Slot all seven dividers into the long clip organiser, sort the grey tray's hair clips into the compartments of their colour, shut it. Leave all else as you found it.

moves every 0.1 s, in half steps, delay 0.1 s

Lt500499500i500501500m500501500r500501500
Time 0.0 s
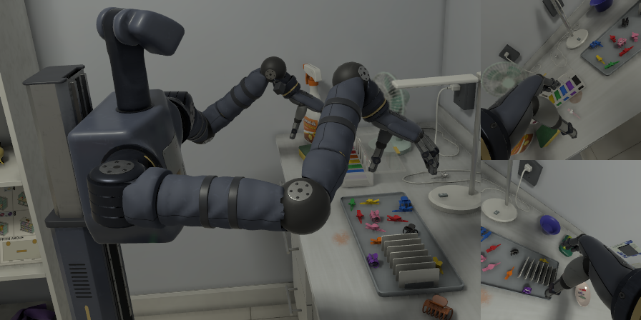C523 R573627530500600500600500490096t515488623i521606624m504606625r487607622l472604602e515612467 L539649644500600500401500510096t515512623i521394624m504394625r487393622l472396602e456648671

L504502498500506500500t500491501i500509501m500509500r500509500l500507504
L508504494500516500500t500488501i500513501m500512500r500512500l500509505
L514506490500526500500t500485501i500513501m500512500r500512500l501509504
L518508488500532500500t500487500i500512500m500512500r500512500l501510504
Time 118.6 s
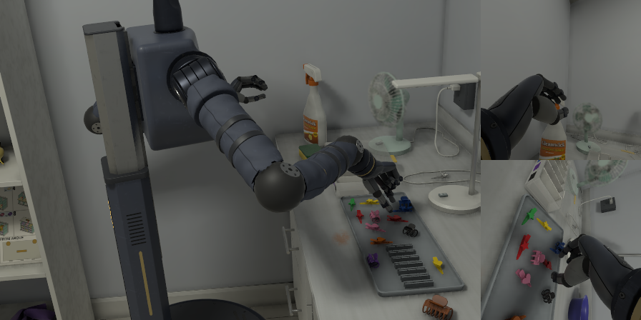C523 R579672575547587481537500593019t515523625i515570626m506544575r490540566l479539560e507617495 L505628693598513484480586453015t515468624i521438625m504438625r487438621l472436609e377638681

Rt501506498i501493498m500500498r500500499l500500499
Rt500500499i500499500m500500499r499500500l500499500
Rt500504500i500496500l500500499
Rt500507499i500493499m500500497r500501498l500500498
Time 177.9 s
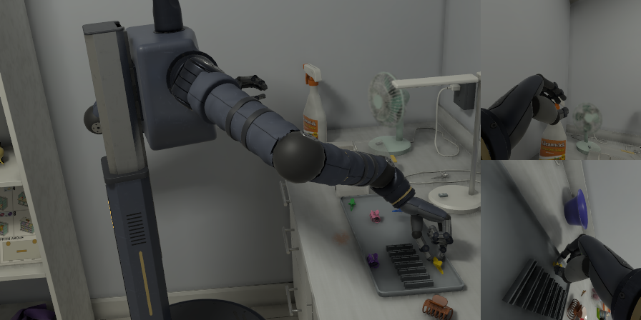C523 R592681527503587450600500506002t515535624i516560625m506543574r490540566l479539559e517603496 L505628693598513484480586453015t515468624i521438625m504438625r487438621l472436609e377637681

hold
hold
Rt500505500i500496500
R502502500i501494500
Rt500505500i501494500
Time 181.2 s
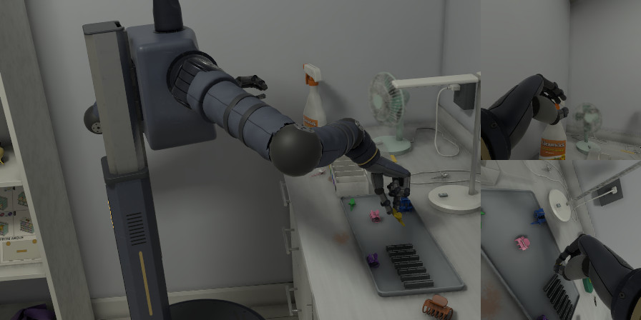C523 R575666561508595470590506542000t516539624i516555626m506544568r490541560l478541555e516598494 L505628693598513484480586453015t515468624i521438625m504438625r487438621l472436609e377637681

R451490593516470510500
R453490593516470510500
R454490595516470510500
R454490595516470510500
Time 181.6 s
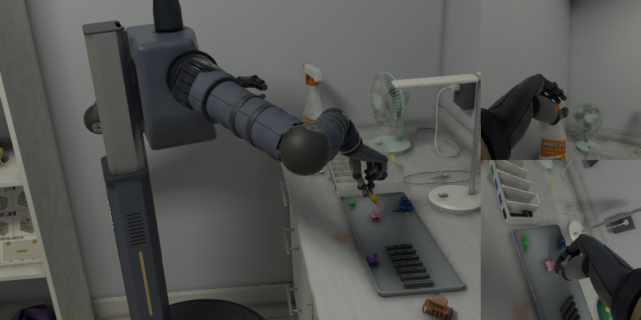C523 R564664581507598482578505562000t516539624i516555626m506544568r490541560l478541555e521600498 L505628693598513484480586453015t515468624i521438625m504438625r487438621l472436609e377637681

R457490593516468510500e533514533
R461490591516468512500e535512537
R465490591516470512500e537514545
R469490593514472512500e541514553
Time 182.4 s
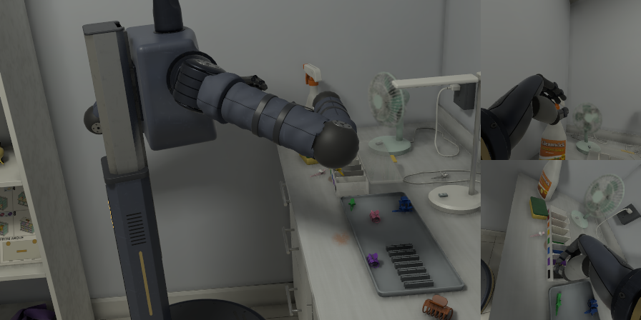C523 R549660623493600503543501590000t516539624i516555626m506544568r490541560l478541555e538607520 L505628693598513484480586453015t515468624i521438625m504438625r487438621l472436609e377638681

R514494600506468516500
R531496592506468516500
R551502577506470518500t500506498
R563504563504472516500t500507498i501495499m500500499l501500499
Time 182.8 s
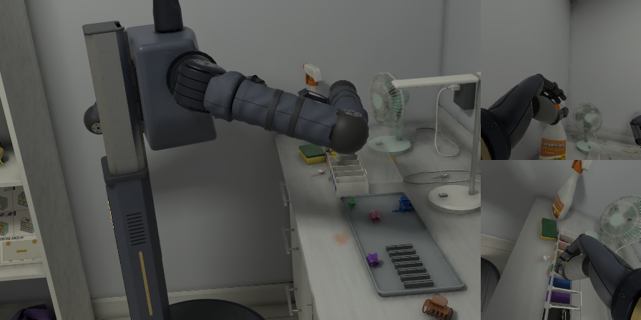C523 R551659645480598503521501598000t516539624i516555626m506544568r490541560l478541555e546608540 L505628693598513484480586453015t515468624i521438625m504438625r487438621l472436609e377638681

R561506545502478512500i501494498r500501499
R549504531502484508500t501507498i501492498m500500498r500501498l500500498
R526504514502492504500m500500498
R508502504i501493498
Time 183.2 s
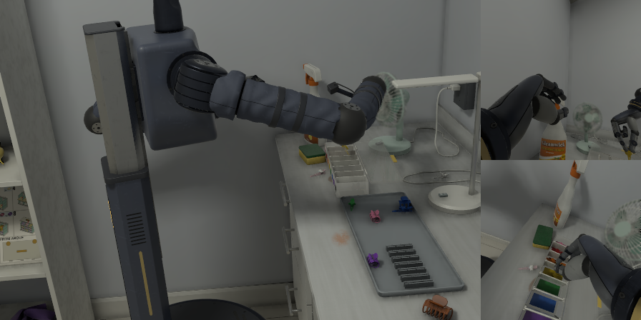C523 R563660656470595501504501600000t515539624i516555626m506544567r490542559l479541554e548611558 L506629693598514484480586452015t515468624i521438625m504438625r487438621l472436609e377638681

Rt501506498i501494498
Rt500504499i500496499
Rm500500501r500500501l501500501
Rt501505498m500500502
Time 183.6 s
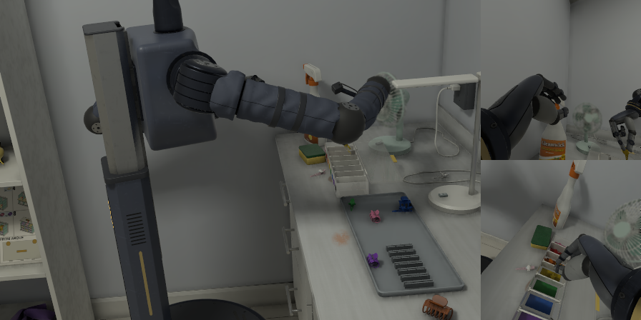C523 R563660656469595501503500600000t515539624i516555626m506544565r490542558l478541553e548611559 L505628693598513484480586453015t515468624i521438625m504438625r487438621l472436609e377638681

Rr500500502l501500501
hold
R500502500
R500520498
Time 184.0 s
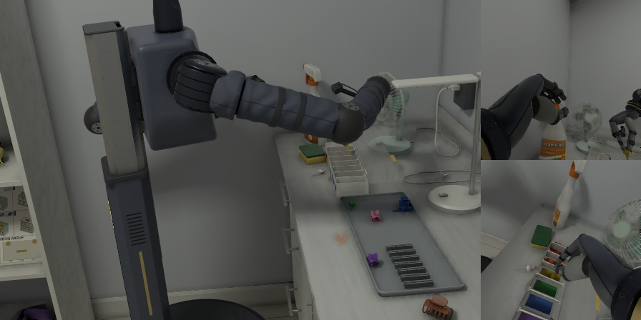C523 R564660656469595501503500600000t515539624i516555626m506544567r490542560l479541554e548611559 L505628693598513484480586453015t515468624i521438625m504438625r487438621l472436609e377638681

R500538498
R502542500
R504534500
R508526498
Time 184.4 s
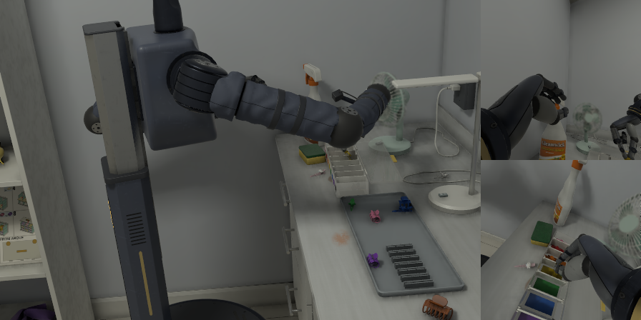C523 R564666656469595501503500600000t515539624i516555626m506544567r490542560l479541554e547614560 L505628693598513484480586453015t515468624i521438625m504438625r487438621l472436609e377638681

R510520498e500502510
R508510500
hold
R500500500
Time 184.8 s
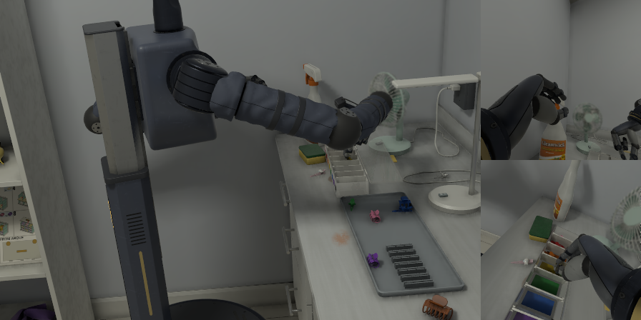C523 R565671656469595501503500600000t515539624i516555626m506544567r490542560l479541554e546615562 L505628693598513484480586453015t515468624i521438625m504438625r487438621l472436609e377637681

hold
Rt500504499i501497499l500500501
R500496500t500501500i500499500l500500501
R500494500t500499500i500501500l500500499
R500492500t500498500i499502500l500500499
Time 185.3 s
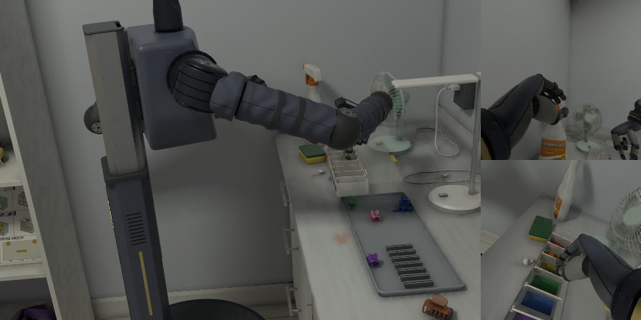C523 R565670656469595501503500600000t515538624i516556627m506544567r490542561l479541555e546615561 L505628693598513484480586453015t515468624i521438625m504438625r487438621l472436609e377637681

R500492500t500497500i499503500
R500486496t500497499i499507500
R500480490500502500500t500488500i498518499m500500503r500500502l501499502
R502484476498512498500t500488500i498519499m500499505r500498503l501498503
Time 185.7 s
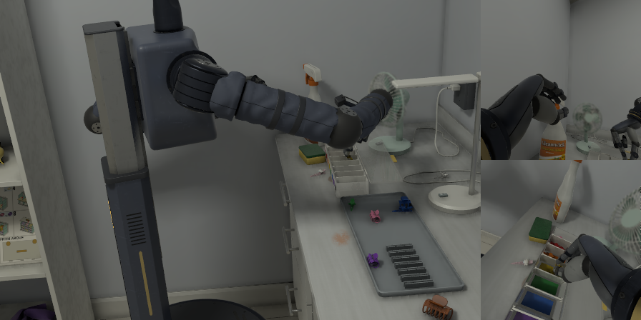C523 R565668656469595501503500600000t515535624i516555626m506544567r490542560l478541554e547615561 L505628693598513484480586453015t515468624i521438625m504438625r487438621l472436609e377637681

R503494460498522496500t500493500i499512498m500500502r500498503
R503500446498530494500i500502499m500500502r500499503l500500502
R501502438498534494500m500500502l500500502
R501500436498536494500r500500502
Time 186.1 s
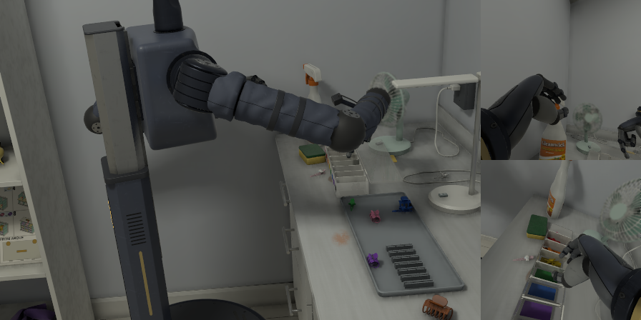C523 R566666648473596504517501598018t515524624i514572625m507544571r490540564l479539557e546613549 L505628693598513484480586453015t515468624i521438625m504438625r487438621l472436609e377637681

R501500436498536494500m500500502l500500502e487480424
R501502438496534494500i500499500
R503500438496534494500
R503500436498536494500
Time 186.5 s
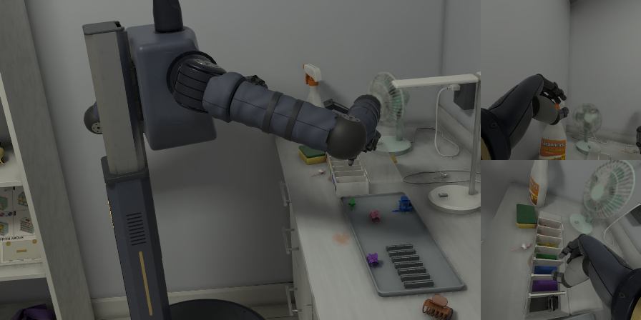C523 R567667634479597508543501590017t515524624i515570625m507543574r490540566l479539560e543609532 L505628693598513484480586453015t515468624i521438625m504438625r487438621l472436609e377638681

R503502436498536494500
R501502436496534494500
R501500438496534494500
R503502438494536496500
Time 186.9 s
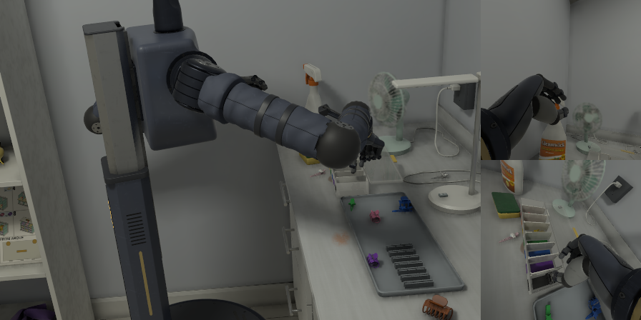C523 R567667621486598511565500576017t515524624i515570625m507543574r490540566l478539560e537608520 L505628693598513484480586453015t515468624i521438625m504438625r487438621l472436609e377638681

R503502438494536496500
R503502438494536496500
R503500438492534498500
R503502438492534498500e480488472
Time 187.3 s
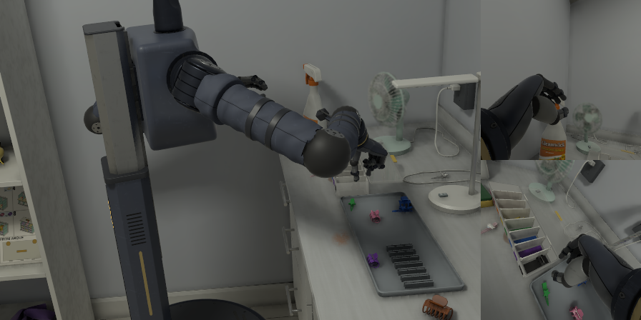C523 R568667607493599510583500556017t515524624i515570625m507543574r490540566l478539560e531608510 L505628693598513484480586453015t515468624i521438625m504438625r487438621l472436609e377638681

R503502438492536498500
R503502438492536498500
R503502438492534498500
R503500438492534496500
